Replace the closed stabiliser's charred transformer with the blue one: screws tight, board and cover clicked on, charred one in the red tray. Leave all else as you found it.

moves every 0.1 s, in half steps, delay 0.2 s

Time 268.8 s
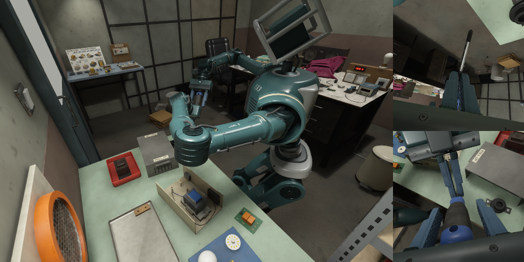C534 R495602460477575438406499534056e558564551 L492613450524571566406500534005e493570339

R525434564502498499500 L494502484498498499500
R529468570511496499500 L481506454490494497500
R536524576526492496500 L464512414481488493500
R541568581537490493500 L455516387477482492500
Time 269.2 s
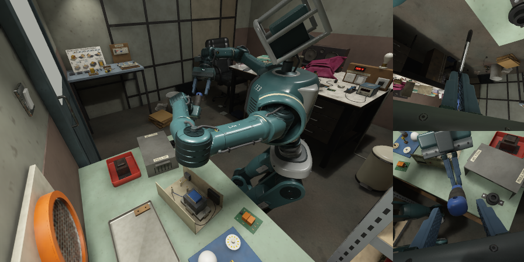C534 R500589473477576439406499534056e569562556 L491613448523572566405501533005e495571336

R542580583541488494500e538504514 L451518378475482493500
R546582586541486494500 L449520377475482493500
R546582586539486492500 L451518378475480493500e545504456
R544580584540488490500 L451518378474480495500e541502463
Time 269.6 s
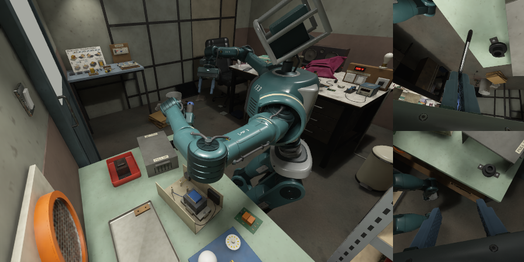C534 R509602491485590460403495525056e577564560 L481617424520581556402510519005e505572324

R544578584540488490500 L450518375474478495500e537506468
R538568576534488490500 L449518377474478495500e534508472
R533558564529490491500 L449516377476478498500e528508478
R523542545520492493500 L451518380475480500500e523506483
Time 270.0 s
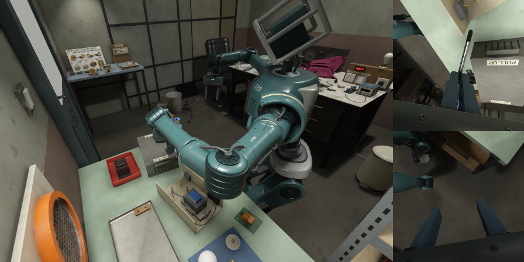C534 R519619509494599486401496514056e583567562 L470621397515589543401516501005e513574316

R515528529514494495500 L450518375475478500500
R508514517509498498500 L450516375475478500500
R502504507504500499500 L450516375477476500500
R500500500 L449516377477476502500
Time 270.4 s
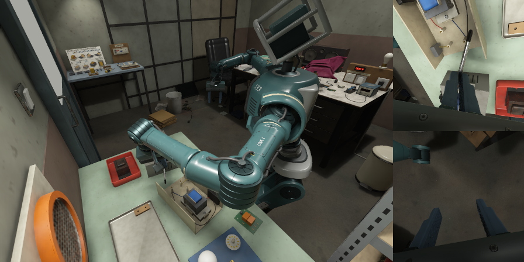C534 R524627518499600499400499508056e585569562 L460624371510595529403516483005e517575313

L449516377476478504500
L449514377476478504500
R500500500 L449514379478476505500
L452522384480478505500e484494512
